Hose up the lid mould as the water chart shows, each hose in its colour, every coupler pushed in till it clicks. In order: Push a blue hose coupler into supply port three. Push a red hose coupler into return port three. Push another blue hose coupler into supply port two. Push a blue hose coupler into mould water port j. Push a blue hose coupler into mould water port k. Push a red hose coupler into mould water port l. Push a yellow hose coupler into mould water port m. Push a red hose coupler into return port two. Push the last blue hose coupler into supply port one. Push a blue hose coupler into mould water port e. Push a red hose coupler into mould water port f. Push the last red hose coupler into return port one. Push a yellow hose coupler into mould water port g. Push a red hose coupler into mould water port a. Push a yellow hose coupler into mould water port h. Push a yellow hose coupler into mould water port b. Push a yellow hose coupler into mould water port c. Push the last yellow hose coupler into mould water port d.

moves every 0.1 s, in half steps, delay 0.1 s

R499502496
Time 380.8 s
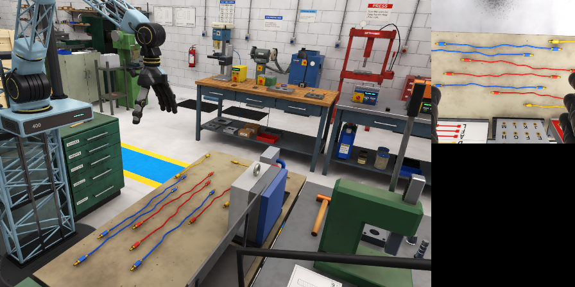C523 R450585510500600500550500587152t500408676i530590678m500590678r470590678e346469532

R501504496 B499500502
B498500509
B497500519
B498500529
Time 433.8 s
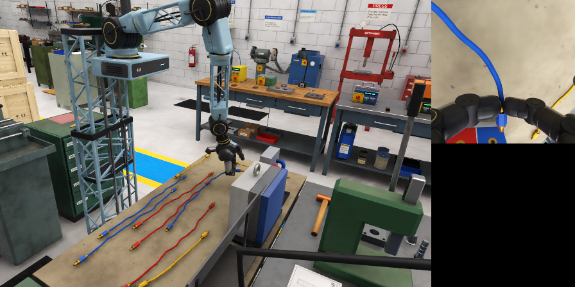C523 R537669555532593519522473594000t500486658i530595676m500509661r470594676e500491526

R551514511504534499500
R556522498504530499500
R552524487502520498500
R539522480
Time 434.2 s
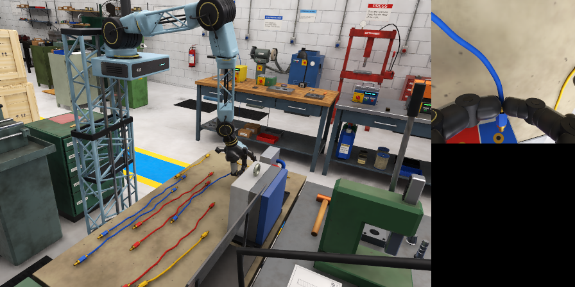C523 R549673556537592514544469585000t500486658i530595676m500509661r470594676e505495532

R523512487500500500500
Rt500508495m500486491
Rt500508496i500499500m500487493
Rt500505497i500498501m500492495r500499500
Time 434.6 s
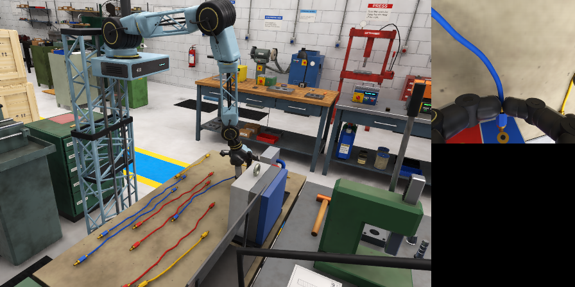C523 R553675554537592514545469584000t500486658i530595676m500509661r470595676e505499531

R500500500i500499500
R507500497502500500500
R513498495503502503500i500501500r500501500
R518498494503502505500
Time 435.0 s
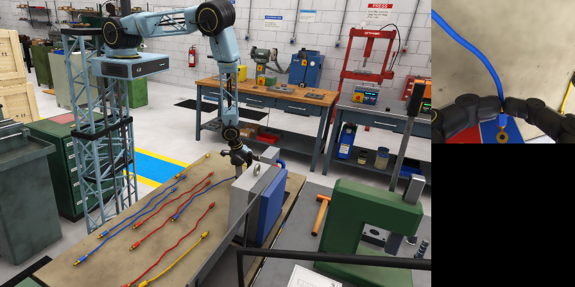C523 R554675554537592515545469584000t500486658i530593676m500509661r470593677e505500530

R520498494503500507500
R519496496503500507500
R518496494503500505500
R513500495
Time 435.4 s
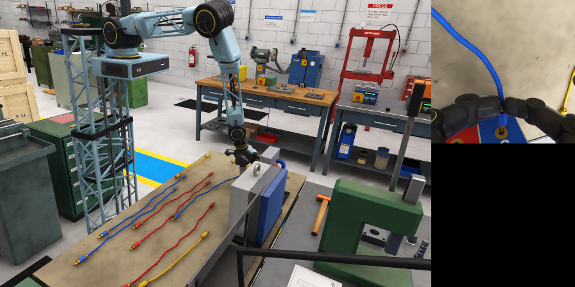C523 R558675552533593516547469583000t500486658i530595676m500509661r470595677e503500527

R510502494
R507504497
R506504499
R507504497
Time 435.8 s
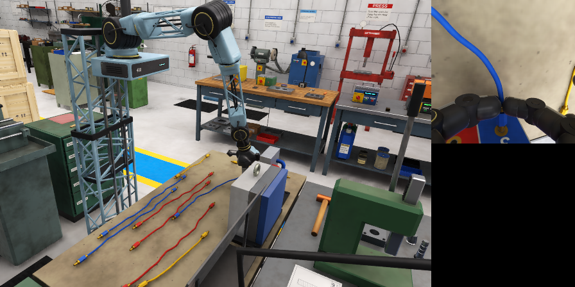C523 R560676551532593517547469583000t500486658i530595676m500509661r470595677e502502525

R509504498
R507502497
R505498497
R505498497
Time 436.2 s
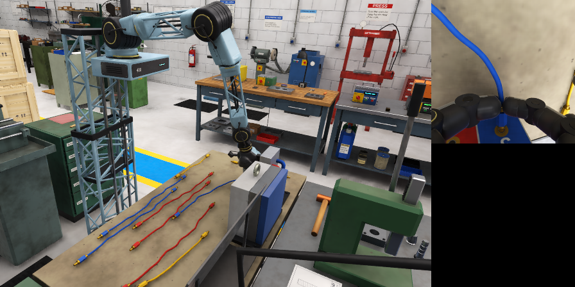C523 R561676551532593517547469583000t500486658i530595676m500509661r470595677e502503524

Rt500506497m500490495
Rm500489494
Rt500508496m500488493
Rt500509495m500486491
R507496497500498500500t500510494m500484490
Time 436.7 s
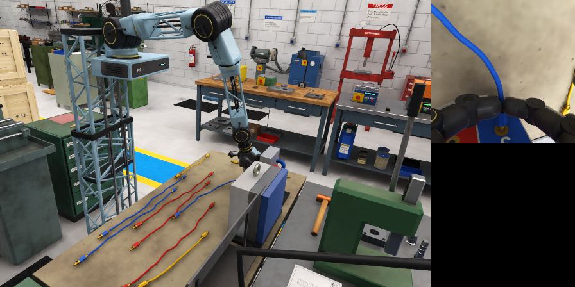C523 R562676551532593517547469583000t500486658i530595676m500509661r470595677e502503524

R509496496500494500500
R512496494500492500500
R514496491500492500500
R516496491500494498500
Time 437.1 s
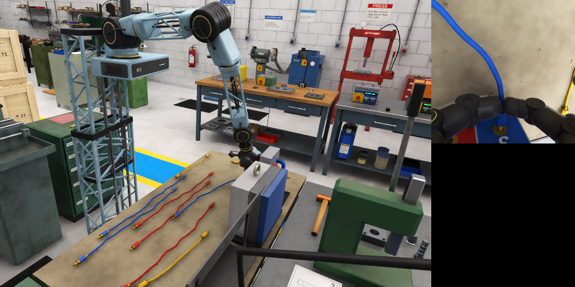C523 R562676551531593518544469584000t500486658i530595676m500509661r470595677e500504522

R516496491500494498500
R518496492
R521496490
R525496489498500498500
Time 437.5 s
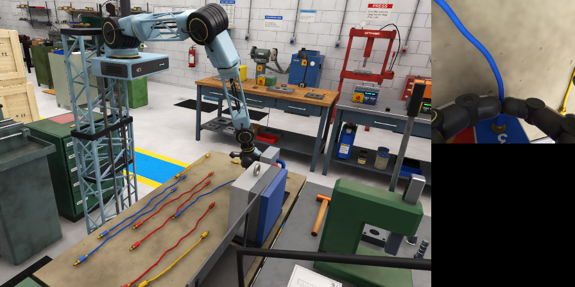C523 R563676550530593520540469586000t500486658i530595676m500509661r470595677e498506519

R523496489
R521496490
hold
hold
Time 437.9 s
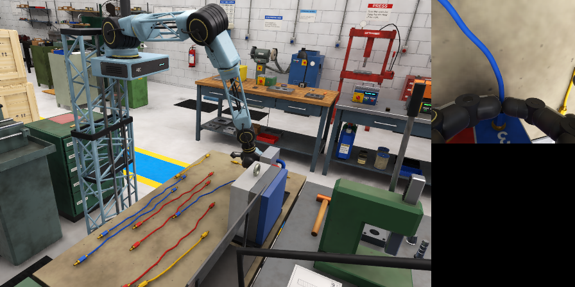C523 R564676550530593520541469586000t500486658i530595676m500509661r470595677e498506519

R509498496
R502498500t500510494m500485491
R500498502t500506496i500508496m500491494r500508496
Rt500498499i500519490m500503498r500517491
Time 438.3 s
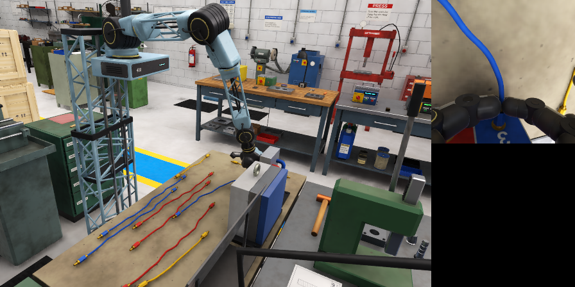C523 R564676550531593519540469586000t500485659i530595676m500509661r470595677e499506520

Rt500492499i500523486m500511499r500528482
Rt500492500i500520486m500513500
Rt500492500i500512490r500512491
Ri500510491m500504501r500506495
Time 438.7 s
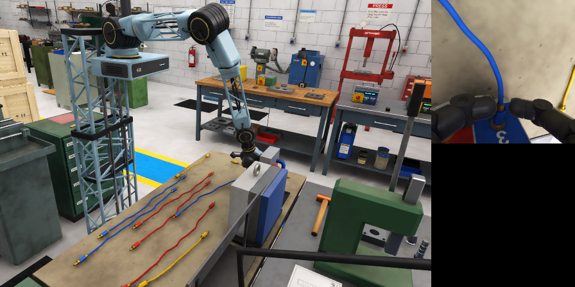C523 R564676550531593519540469586016t500479658i530615665m500518660r470621660e499505520

Rt500498500i500508493
R498496500
R489476504t500501500i500503497
R476454505500498500500i500505496
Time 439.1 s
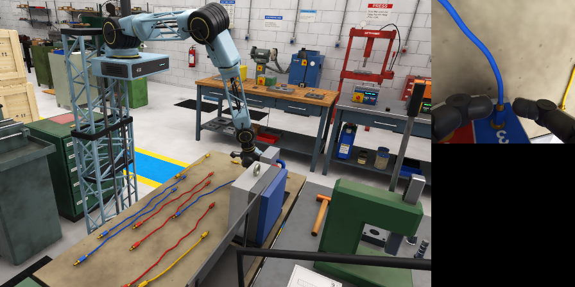C523 R564675550531593519540469586021t500476658i530621661m500521660r470623658e499505520

R459446491498486500500
R445454471494474501500i500503497
R442470456494468499500i500504496
R447482451494466499500
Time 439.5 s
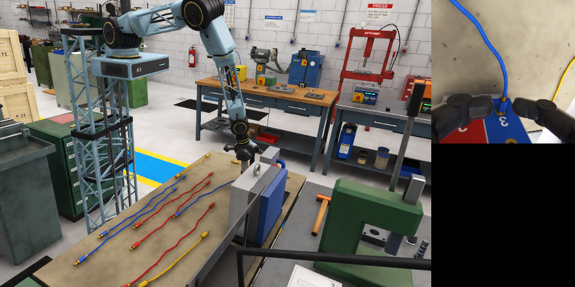C523 R554664546529594520528472592020t500477658i530621660m500520660r470623658e494494517

R450492450494466499500i500503497
R456494451494466499500
R457496454495466497500i500503497
R459496454495466497500i500503497
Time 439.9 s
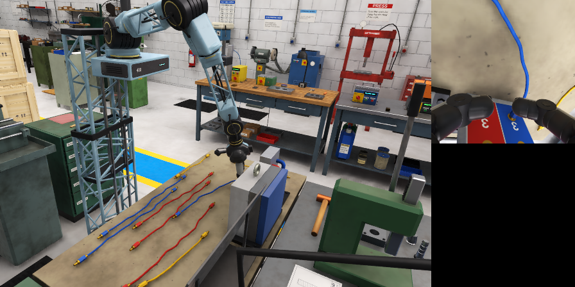C523 R543663536524594522503476597020t500477658i530620661m500520660r470623658e480494503

R461498454495466497500
R463498457495466495500i500503497
R463500457495466495500i500503497
R463500457495466495500i500503497
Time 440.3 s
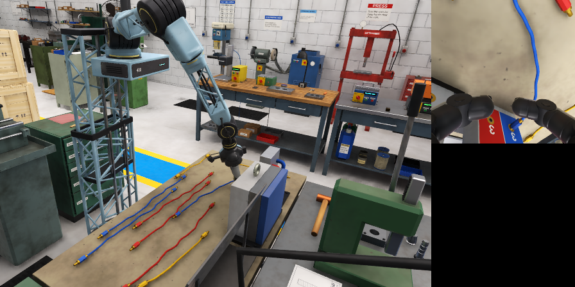C523 R534662526521595524477480595020t500477658i530618663m500520660r470623658e463498490

R463500457495466493500i500503497
R463502457495466493500
R463500455495466495500i500505496
R463502457497468495500
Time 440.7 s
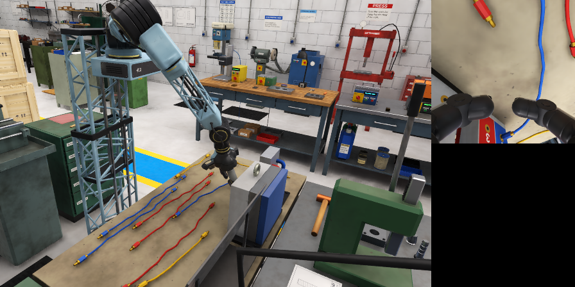C523 R526662516518595526451486586020t500477658i530616665m500520660r470623658e446504480

R461502454497468493500
R458502452497466493500i500505496
R456502447497466493500i500504496
R456506449498466491500
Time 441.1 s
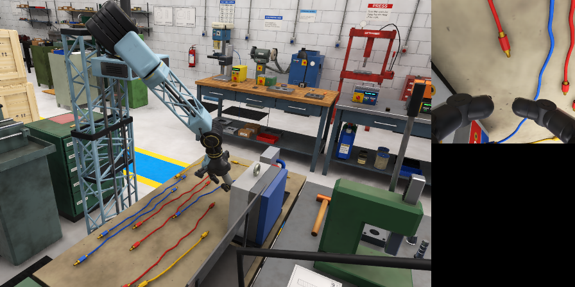C523 R517662506515595529430490571020t500477658i530621660m500520660r470623658e430511474

R453510444500468492500i500504496
R451514444499470494500i500503497
R466528462499476496500
R482540482498484498500
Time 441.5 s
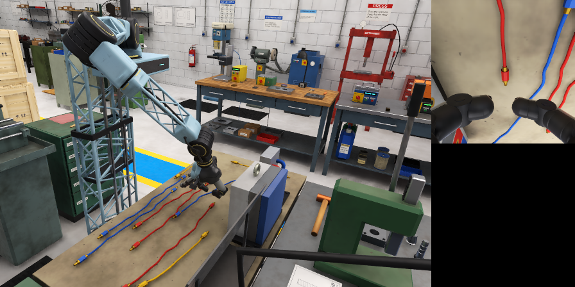C523 R506665495513594532415494552020t500477658i530620661m500520660r470623658e414519471

R495528495i500503497
R498510500
Ri500503497
R500498500500500500500i500503497
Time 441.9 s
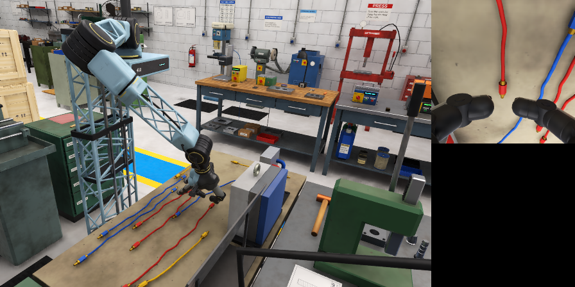C523 R504670494512594533412495548020t500477658i530619662m500520660r470623658e412525471

Ri500503497
R500500500i500503497
R501506504i500503497
R507528516500496500500
